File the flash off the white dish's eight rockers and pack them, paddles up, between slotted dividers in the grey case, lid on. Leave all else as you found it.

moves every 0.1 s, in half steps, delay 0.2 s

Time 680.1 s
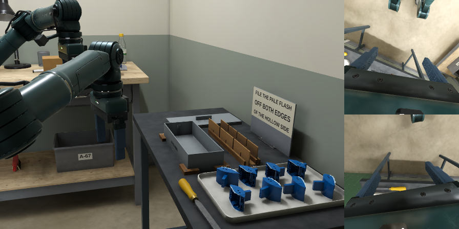C518 R466578425500600499448501586110e443539356 L429556489501600500448500585110e376514542

hold
R500496500 L500496500
R500486500e500486500 L500486500e500486500
R500472500e500472500 L500472500e500472500
R500460500e500460500 L500460500e500460500
R500452500e499456502 L500452500e499456497
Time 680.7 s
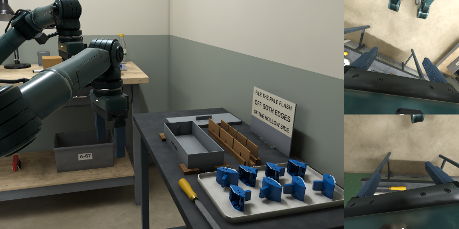C518 R466575425500600499448501586110e443536356 L429553489501600500448500585110e376511541

R500450500e499456502 L500450500e499456497
R500454500e500458500 L498454499e500458500
R500458500e500458500 L500458500e502458501
R500456500e500456500 L500456500e500456500
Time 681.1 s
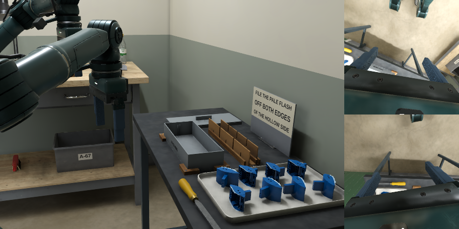C518 R466565425500600500448501586110e443527356 L429543489501600500448500585110e376502541

R500460500e500458500 L500460500e500458500
R500460500e500458500 L500460500e500458500
R500458500e500458500 L500458500e500458500
R500458500e500458500 L500458500e500458500
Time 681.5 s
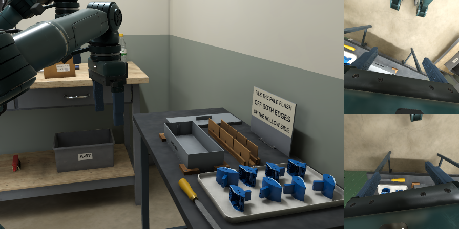C518 R466556425500600499448501586110e443518356 L429534489501600500448500585110e376493541

R500460500e500458500 L500460500e500458500
R500458500e500458500 L500458500e500458500
R500458500e500458500 L500458500e500458500
R500466500e501462498 L500466500e501460503
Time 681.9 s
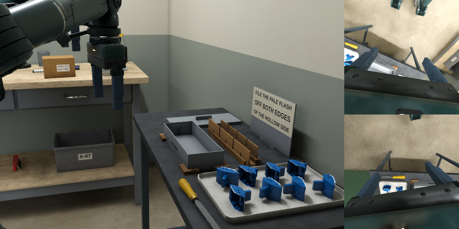C518 R466547425500600499448501586110e443509356 L429525489501600500448500585110e376484541

R500478500e501470498 L500478500e503468503
hold
hold
hold
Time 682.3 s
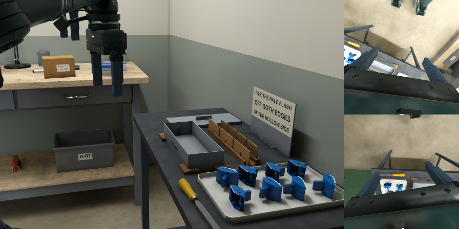C518 R466542425500600499448501586110e443503356 L429520489501600500448500585110e376478542

hold
hold
B501500499
B507499496
B518498492
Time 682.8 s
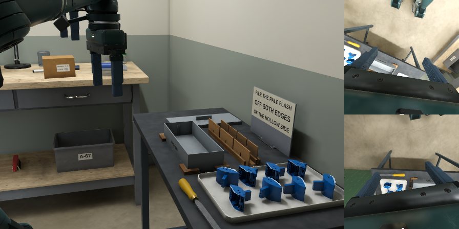C518 R466542425500600499448501586110e443503356 L429520489501600500448500585110e376478542

B531497486
B541496481
B550494476
B557493473
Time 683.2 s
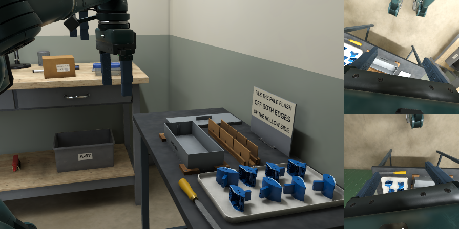C518 R475542426500600499452501587110e450503358 L440520491501600500451500587110e390478545

B563492470
B566492468
B568492467
B568492467
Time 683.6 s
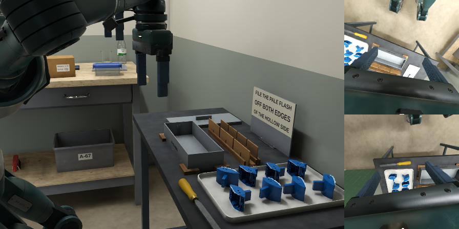C518 R497543426500600499459501591110e465503360 L467520493501600500459500591110e421478552

B564492470
B559492472
B552494475
B543495479
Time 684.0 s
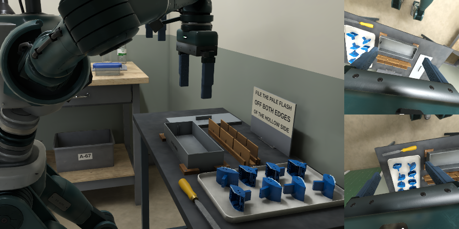C518 R517543424500600499467501594110e478503360 L493520494501600500466500594110e448478555

B534496483
B523497489
B511499495
hold
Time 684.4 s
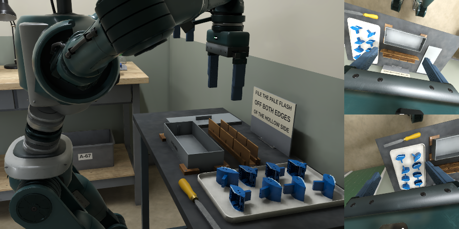C518 R532543421500600499473500596110e491503360 L513521492501600500472500596110e475478557

hold
hold
hold
hold
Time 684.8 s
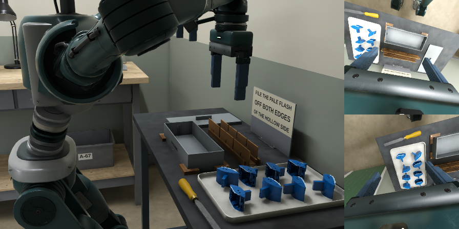C518 R532542421500600499473501596110e491503360 L512520492501600500472500596110e475478557

hold
R500510500500508500500 L507510503500494500500
R503522499500520500500e506520496 L516524508500484500500
R505540498500536500500 L529544513500472500500
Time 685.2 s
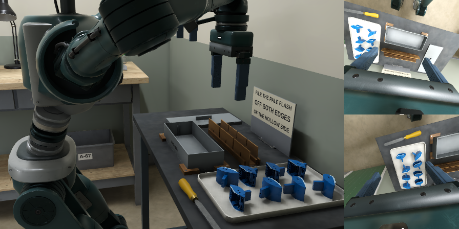C518 R532543421500600499475501597110e491503360 L513521492501600500471500596110e476478557

R506554496500552500500 L540562518500462500500
R509570495502566501500 L551580523500450500500
R509582495502578501500 L561592526500442500500
R511588494500582500500e506540492 L566598528500438500500e524532500
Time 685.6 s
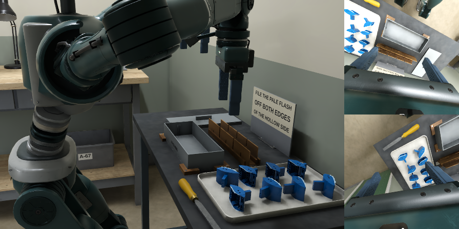C518 R533554420500600500509500600110e492509359 L521533496501600500447500585110e479483559

R511588494500584500460e505540494 L566598528500438500460e524534496
R509588495500584500460e504538495 L565600530500436500460e528540493
R509584495500582500460 L564600529500438500460e530546492
R509574495500572500460 L564598529500438500460e530548487
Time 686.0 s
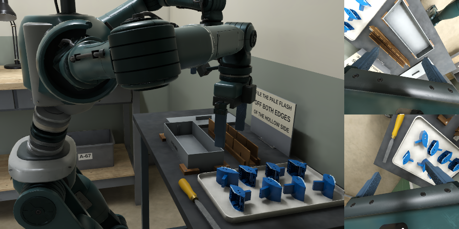C518 R536573419500600499564501577100e493517358 L534554502500600500415500552097e484491558

R508564497501562498460 L566598528500438500460
R505546498501544498460 L566598528500438500460
R503528497502528501460e501514498 L563594527501440498460
R503514499500514500460e501514498 L556586526501444498464
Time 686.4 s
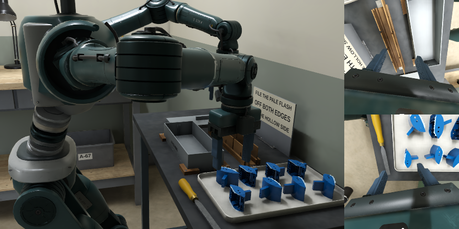C518 R537586418500600500591500542064e495520358 L548575509499600500401499510061e491502554

R500504500500504500500 L548570520501454498500
L535552514498468499500
L522532510498480499500
L511514505501490498500
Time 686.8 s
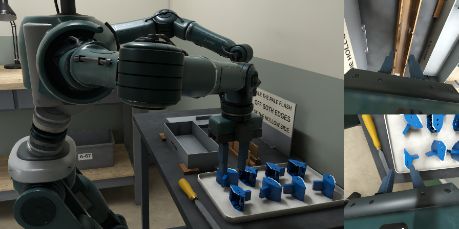C518 R538588418500600500593500536028e495521358 L558591514499600500403499476026e496514550

L504504502
hold
hold
L501510503500502500488
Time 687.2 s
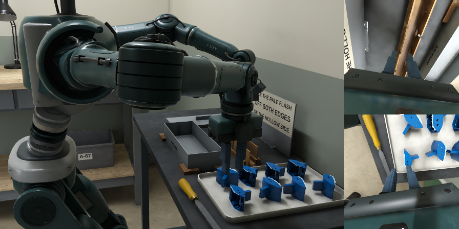C518 R538588418500600500593500536024e495521358 L559593514500600500404500472025e496516549

L501524507
L500542509503502499500
L499550511503502497500
L499546506503502499500
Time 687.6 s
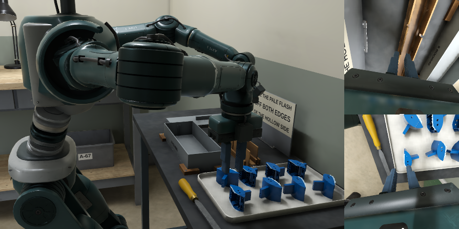C518 R538588418500600500593500536024e495521358 L559597515500600501404501473013e496518549

L501532503
L500516500
hold
L500500500
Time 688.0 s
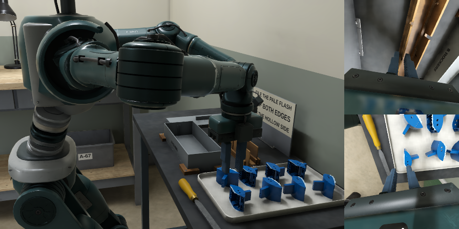C518 R538588418500600500593500536024e495521358 L559604516501600502404501474013e497522548

L502500501500500500486
hold
hold
hold
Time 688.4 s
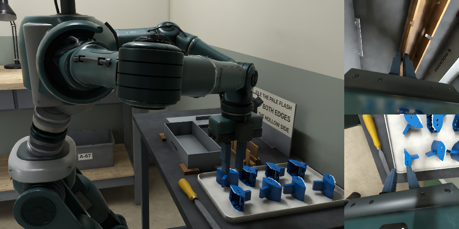C518 R538588418500600500593500536024e495521358 L559604516500600502404501474003e497522548

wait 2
L500492500
L500482500
L500464500
L496450498
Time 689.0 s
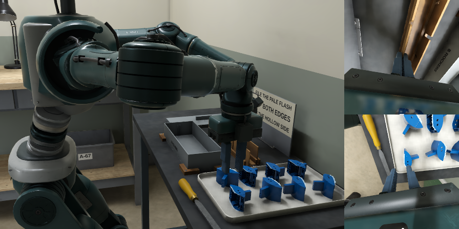C518 R538588418500600500593500536024e495521358 L559603516501600502404501474002e497521549

L485440495
L470440493e485442519
L448450489
L426462484
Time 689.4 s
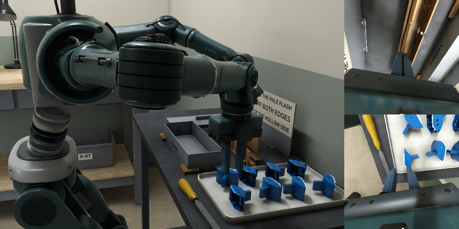C518 R538588418500600500593500536024e495521358 L557593516501600502404502474002e495512552

L405480476497500501500
L395492474
L389502473497500501500
L397504475e475460515
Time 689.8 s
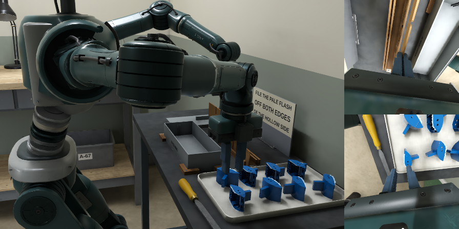C518 R538588418500600500593500536024e495521358 L541586511501600501404502474002e489501559

L415508479497500501500
L437508484
L460510491
L480508495
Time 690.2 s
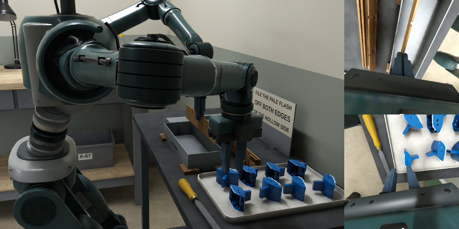C518 R537588418500600500593500536024e495521358 L522587506502600499403502474002e485494561

L493506497
hold
hold
hold
